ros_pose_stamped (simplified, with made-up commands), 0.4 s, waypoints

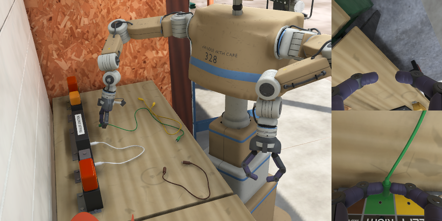R 423 -442 843, 31 -12 -94, 44 90 3, 7, tips 0 -12 129, 0 11 130. L 387 341 917, 28 13 -95, -42 91 0, 24, tips 0 21 130, 0 -20 131. Base. Camera 1160 724 1631, -62 -63 -48, -69 73 -6
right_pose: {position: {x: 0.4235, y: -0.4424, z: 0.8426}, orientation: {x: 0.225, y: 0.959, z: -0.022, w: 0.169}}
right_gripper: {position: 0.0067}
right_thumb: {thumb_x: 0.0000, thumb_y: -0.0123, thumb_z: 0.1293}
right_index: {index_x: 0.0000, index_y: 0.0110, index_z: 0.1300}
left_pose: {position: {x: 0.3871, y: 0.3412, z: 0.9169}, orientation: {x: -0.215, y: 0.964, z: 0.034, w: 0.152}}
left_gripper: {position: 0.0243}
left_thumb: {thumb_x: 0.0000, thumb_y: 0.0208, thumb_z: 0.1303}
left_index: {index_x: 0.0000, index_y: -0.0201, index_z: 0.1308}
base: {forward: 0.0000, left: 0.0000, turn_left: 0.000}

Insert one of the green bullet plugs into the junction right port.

right_pose: {position: {x: 0.4385, y: -0.4593, z: 0.8301}, orientation: {x: 0.249, y: 0.952, z: -0.025, w: 0.176}}
right_gripper: {position: 0.0000}
right_thumb: {thumb_x: 0.0000, thumb_y: -0.0043, thumb_z: 0.1246}
right_index: {index_x: 0.0000, index_y: 0.0000, index_z: 0.1230}
left_pose: {position: {x: 0.3871, y: 0.3413, z: 0.9168}, orientation: {x: -0.215, y: 0.964, z: 0.037, w: 0.150}}
left_gripper: {position: 0.0251}
left_thumb: {thumb_x: 0.0000, thumb_y: 0.0205, thumb_z: 0.1297}
left_index: {index_x: 0.0000, index_y: -0.0207, index_z: 0.1308}
base: {forward: 0.0004, left: -0.0001, turn_left: 0.001}
